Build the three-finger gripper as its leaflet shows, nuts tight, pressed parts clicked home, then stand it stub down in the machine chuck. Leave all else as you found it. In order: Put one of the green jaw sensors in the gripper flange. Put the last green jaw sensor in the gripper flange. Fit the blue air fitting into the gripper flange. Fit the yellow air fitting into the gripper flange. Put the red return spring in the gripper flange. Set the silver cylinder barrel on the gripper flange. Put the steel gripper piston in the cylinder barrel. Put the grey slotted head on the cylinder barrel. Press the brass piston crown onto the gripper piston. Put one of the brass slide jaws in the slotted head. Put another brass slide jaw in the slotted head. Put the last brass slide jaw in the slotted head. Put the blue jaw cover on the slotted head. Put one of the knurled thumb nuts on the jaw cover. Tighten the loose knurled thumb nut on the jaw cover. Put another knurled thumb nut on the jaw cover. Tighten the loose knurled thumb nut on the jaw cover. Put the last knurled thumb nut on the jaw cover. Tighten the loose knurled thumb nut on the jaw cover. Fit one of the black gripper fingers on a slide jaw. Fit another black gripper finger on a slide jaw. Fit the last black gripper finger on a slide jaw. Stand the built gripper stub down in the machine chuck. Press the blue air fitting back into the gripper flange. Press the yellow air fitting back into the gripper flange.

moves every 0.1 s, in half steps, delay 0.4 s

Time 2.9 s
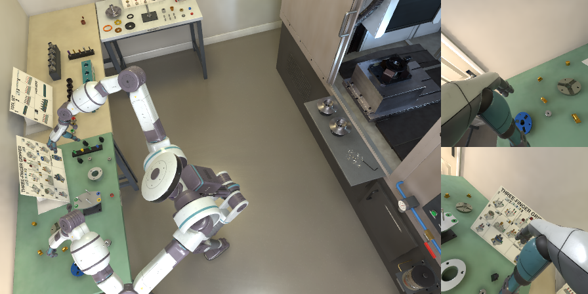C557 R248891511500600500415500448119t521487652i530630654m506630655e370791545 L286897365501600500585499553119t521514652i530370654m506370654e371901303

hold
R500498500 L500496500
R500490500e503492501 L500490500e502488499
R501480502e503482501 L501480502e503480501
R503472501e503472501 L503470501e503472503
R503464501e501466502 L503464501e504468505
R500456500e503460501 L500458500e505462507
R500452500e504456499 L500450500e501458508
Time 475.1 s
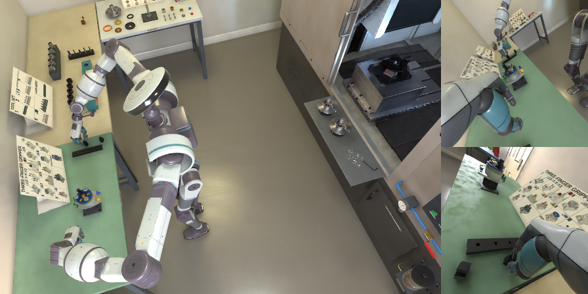C557 R246938549500600500465500406007t522539653i523577655m509554593e325823635 L303899369499600499535499406019t522469653i523415655m509445593e410808317

Rt500508497i501491497m500499496
R500498500t500509497
R500494500m500500496
R501482497m500500496
R502468495t501508498m500500496
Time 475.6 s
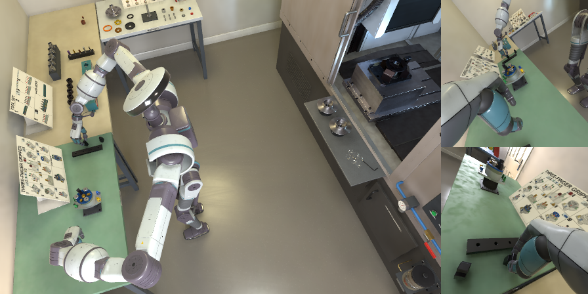C557 R246938549500600500465500406004t522540653i524575655m509554592e325823635 L303900369499600499535499406019t522469653i523415655m509445593e410808317

R507450480500498500500m500500496e507478506
R518436454500494500500
R527434427500490500500m500500496
R535448410502486499500
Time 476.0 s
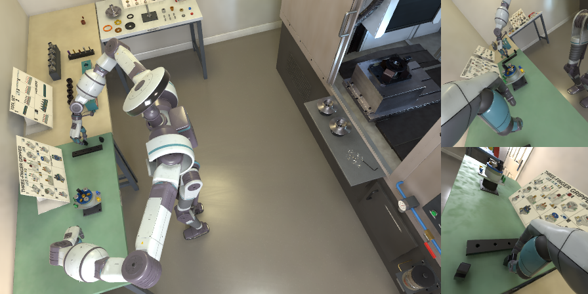C557 R246936549500600500465500406003t521541653i524575655m509554587e325822635 L303900369499600499535499406019t522469653i523415655m509445593e410808317

R536458402502484499500m500500496e464484476
R535462400499484498500e458482470
R538464401499484498500m500501498e456484466
R538464401500484500500e455484462
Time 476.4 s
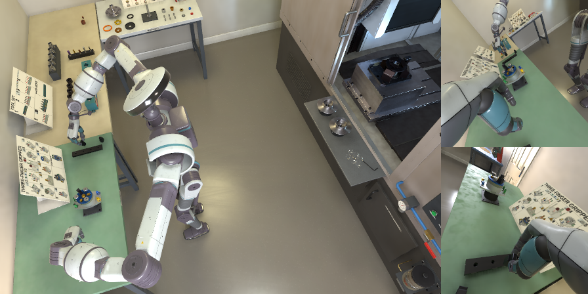C557 R251923538499600500470500405003t521541653i524575655m509554582e326818636 L303899369499600499535499406019t522469653i523415655m509445593e410808317

R538464401500484500500e452484457
R538466401499484498500e448484450
R538464401499484498500e449482447
R538466401500484500500e447482444
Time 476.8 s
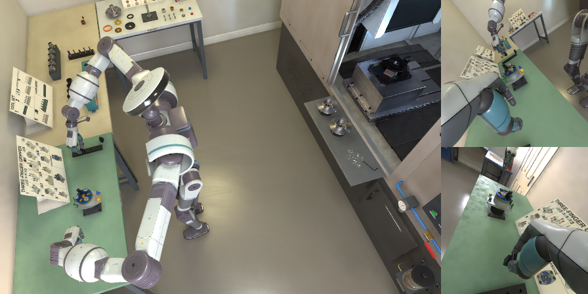C557 R258916517499600501481501402003t521541653i524575655m509554579e318815630 L303900369499600499535499406019t522469653i523415655m509445593e410808317

R538462401498482501500e450480440
R540466402497482499500e448482435
R538464401497484499500e450480430
R538466403500484500500e451480425
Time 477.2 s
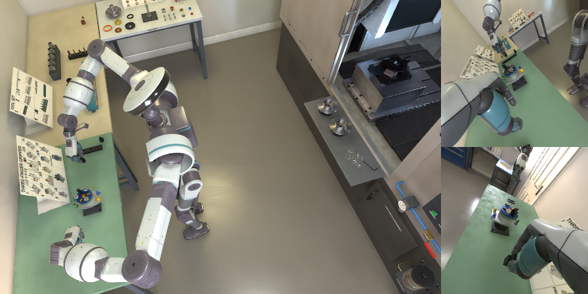C557 R266908496500600501492501400003t521541653i524575655m509555579e307811620 L303900369499600499535499406019t522469653i523415655m509445593e410808317

R536462402500484500500e453478422
R538464401500484500500e454482417
R540470400500484500500e457486414
R539478398498484501500e459488409
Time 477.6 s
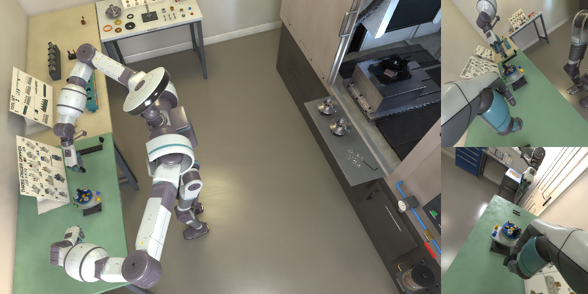C557 R274901475500600500505500400003t521541653i524575655m509555579e296807606 L303900369499600499535499406019t522469653i523415655m509445593e410808317

R534500413497488499500e466498415
R524532436499494498500
R514546464
R505542485
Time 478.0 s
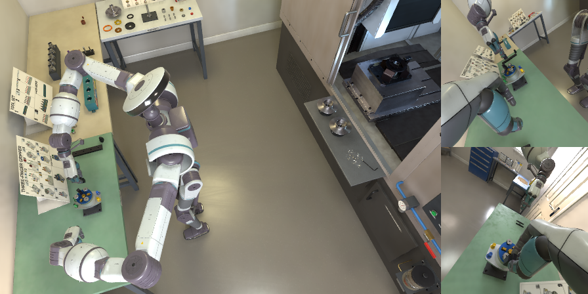C557 R282894454499600501517501401003t521541653i524575655m509555579e286802588 L303899369499600499535499406019t522469653i523415655m509445593e410808317

R499526498t502508498i501491497m500501499
R501512502
R501502502
hold
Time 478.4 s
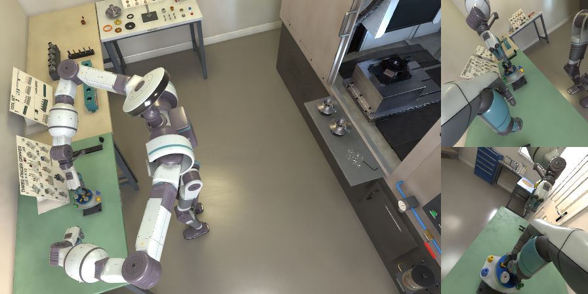C557 R287899442500600501521501402003t521541653i524575655m509555579e280804573 L303900368499600499535499406019t522469653i523415655m509445593e410808317

hold
R500502500500498500500
R500502500503496497500
R502502499505496496500
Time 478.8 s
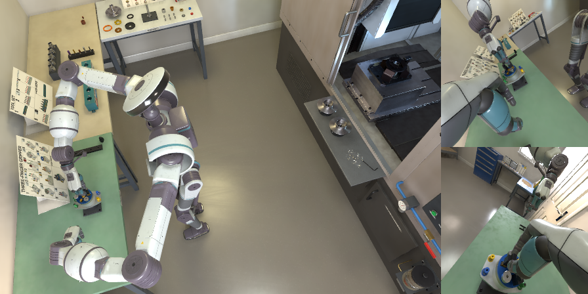C557 R287902442500600501521501402004t522541653i524574655m509556578e279806572 L303899369499600499535499406019t522469653i523415655m509445593e410808317

R501502497507498495500
R499504498505498496500
R499508498e499500492
R500510500
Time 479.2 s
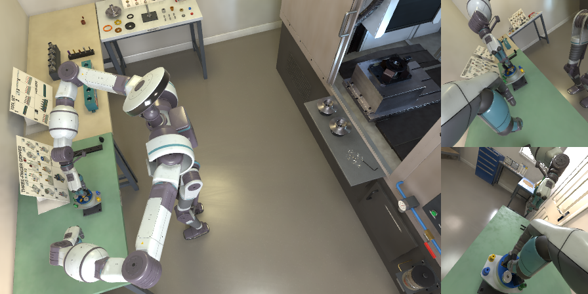C557 R287903442501600502523502403004t522541653i524574655m509556578e279807572 L303900369499600499535499406019t522469653i523415655m509445593e410808317

R500508500
R501508502
R500506500
R500506500
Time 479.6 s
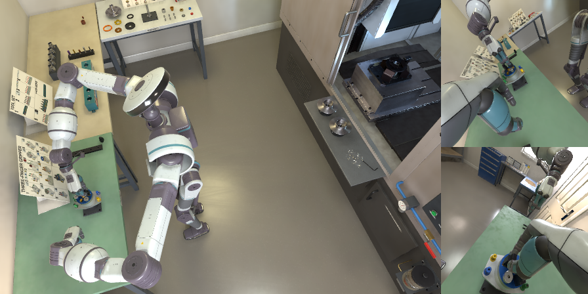C557 R287904442503600504524504403004t522541653i524574655m509556578e279807569 L303900369499600499535499406019t522469653i523415655m509445593e410808317

R500508500
R500506500
R500506500
R500506500
